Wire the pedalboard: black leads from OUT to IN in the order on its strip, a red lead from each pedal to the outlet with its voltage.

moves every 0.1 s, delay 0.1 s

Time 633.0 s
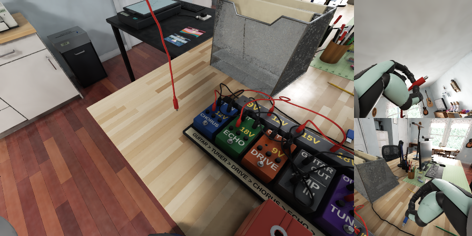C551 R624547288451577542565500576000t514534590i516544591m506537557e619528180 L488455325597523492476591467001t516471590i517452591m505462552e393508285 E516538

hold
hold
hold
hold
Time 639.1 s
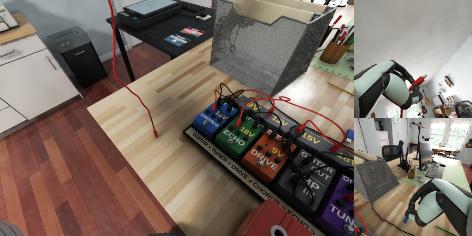C551 R624547289451577542565500576000t514534590i516544591m506537557e620528180 L474496311596526493473593476000t517470590i515452591m505462552e372523264 E516538

L499507499501500501500t500493497i502509495
L499506499
L499506499
L500506499
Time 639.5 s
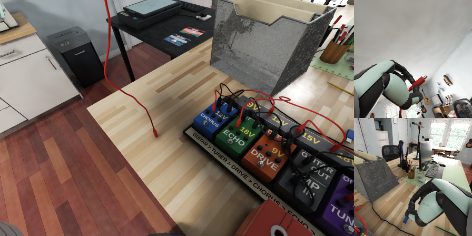C551 R624547289451577542565500576000t514534590i516544591m506537557e619528180 L474501311596528493471593477001t516470591i516452592m505462552e372523263 E516538

L500506499501500500500
L499507499
L499507498
L500506498501501501500
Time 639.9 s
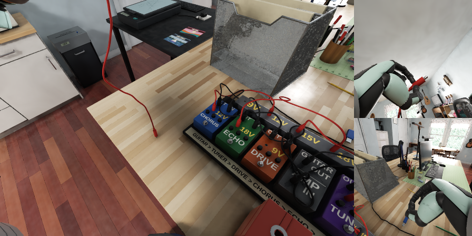C551 R624547289451577542565500576000t514534590i516544591m506537557e619528180 L474504311596528493472593478001t516470591i516452592m505462552e372524262 E516538

L500506499
L500507499
L501510499502500501500
L504513498505500502500
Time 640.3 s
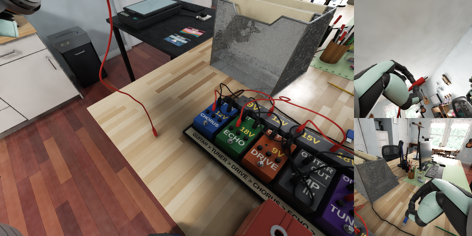C551 R624547289451577542565500576000t514534590i516544591m506537557e619528180 L474507311596528492471593479001t516470591i516452592m505462552e372524263 E516538

L508517497508501503500
L512521497510502504500
L515526497512502505500
L516529496514502506500
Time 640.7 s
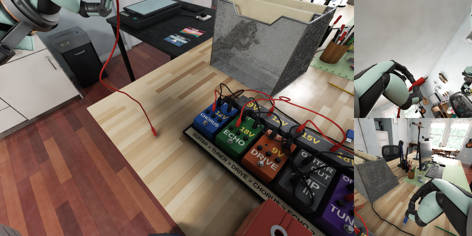C551 R624547289451577542565500576000t514534590i516544591m506537557e620528180 L478515310594533495467594490001t516470591i516452592m505462552e373525266 E516538

L517529496514502506500t501491495i501510493
L517528496514503506500t501489494i502511492
L517529496515503506500t501487493i502513491e508504519
L517529496515502506500t501486492i503514490e510504519
